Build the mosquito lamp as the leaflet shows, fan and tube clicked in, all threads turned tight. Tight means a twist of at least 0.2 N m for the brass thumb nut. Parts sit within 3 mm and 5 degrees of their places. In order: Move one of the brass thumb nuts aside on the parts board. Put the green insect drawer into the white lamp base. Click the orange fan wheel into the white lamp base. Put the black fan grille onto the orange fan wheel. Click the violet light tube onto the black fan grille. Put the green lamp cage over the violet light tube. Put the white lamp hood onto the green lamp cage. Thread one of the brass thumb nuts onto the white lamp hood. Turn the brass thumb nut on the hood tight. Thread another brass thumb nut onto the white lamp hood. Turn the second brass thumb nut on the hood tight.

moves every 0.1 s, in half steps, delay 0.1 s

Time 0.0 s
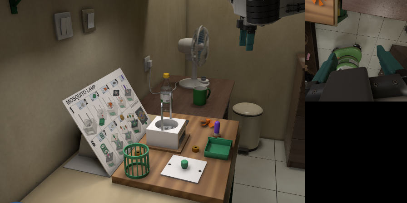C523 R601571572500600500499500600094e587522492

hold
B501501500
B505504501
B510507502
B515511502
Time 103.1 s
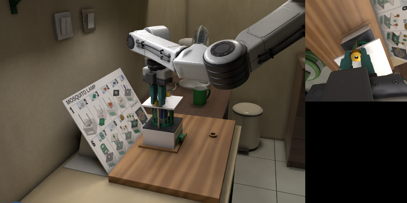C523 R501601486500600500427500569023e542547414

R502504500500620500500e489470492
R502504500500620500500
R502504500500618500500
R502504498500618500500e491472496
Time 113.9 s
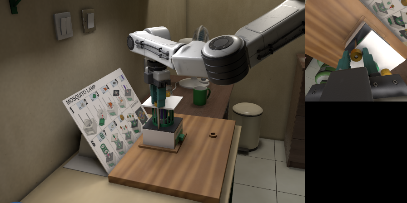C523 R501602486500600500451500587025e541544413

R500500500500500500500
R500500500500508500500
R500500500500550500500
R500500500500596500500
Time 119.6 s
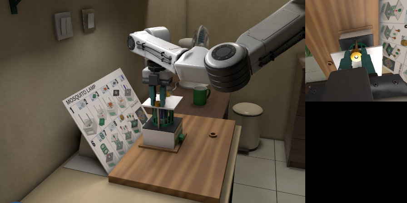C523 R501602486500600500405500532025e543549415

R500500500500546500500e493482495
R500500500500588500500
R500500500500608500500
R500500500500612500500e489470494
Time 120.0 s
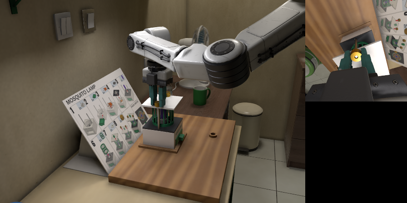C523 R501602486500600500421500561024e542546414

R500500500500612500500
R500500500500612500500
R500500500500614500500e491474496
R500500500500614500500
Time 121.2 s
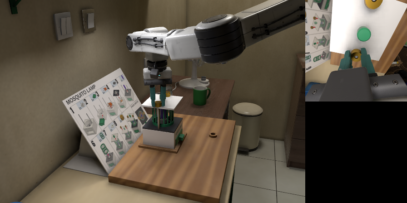C523 R501602486500600500599500488023e536530412

R500500500500614500500e494480501
R500500500500614500500
R500500500500614500500
R500500500500614500500e496484501
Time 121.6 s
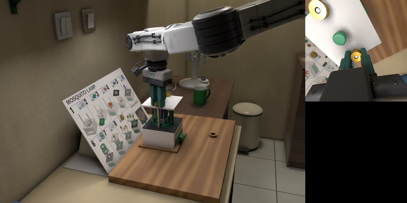C523 R501602486500600500558500418023e535527413

R500500500500614500500
R500500500500608500500
R502500498500570500500e498490500
R502500498500528500500
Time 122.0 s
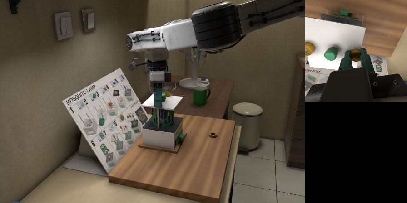C523 R501603486500600500485500401024e534524413

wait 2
R500500498500504500510
hold
R500500498500502500500
hold
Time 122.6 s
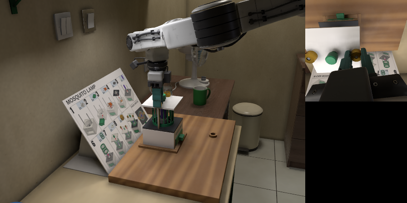C523 R501603486500600500480500402024e534524413

hold
hold
hold
hold
R502488500
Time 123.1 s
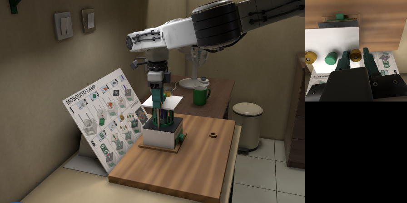C523 R501603486500600500479500402034e534524413

R502474500
R502450500
R506434499500500500526
R524432492
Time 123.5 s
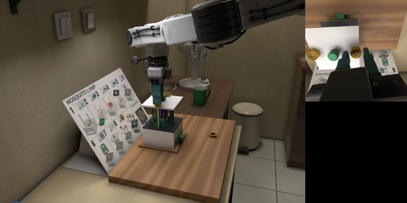C523 R501597486500600500479500402034e534521412

R548442484e512462466
R569460476e517468460
R580478472e522480457
R574492475
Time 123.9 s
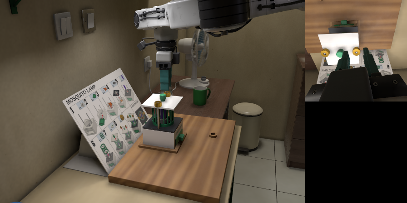C523 R510585483499600500479500402034e537514405

R558496480
R539500487
R524500492
R513500496
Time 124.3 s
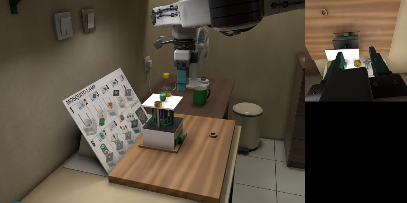C523 R523584478499600500479500402060e541513398

hold
hold
hold
hold
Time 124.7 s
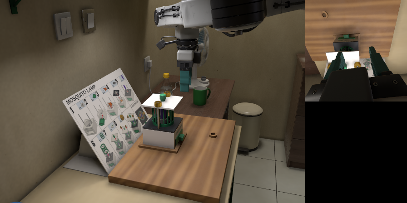C523 R525584478500600500479500402060e541513398

hold
hold
hold
hold
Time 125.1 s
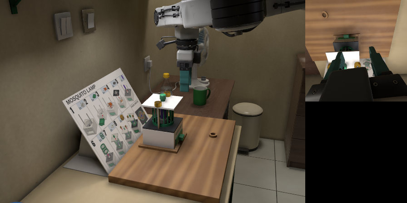C523 R525584478500600500479500402060e541513398

hold
hold
hold
hold
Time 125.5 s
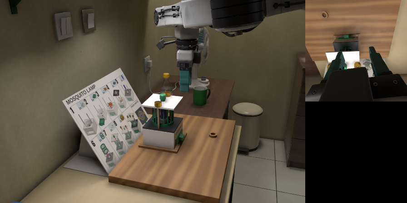C523 R525584478500600500479500402060e541513398

done
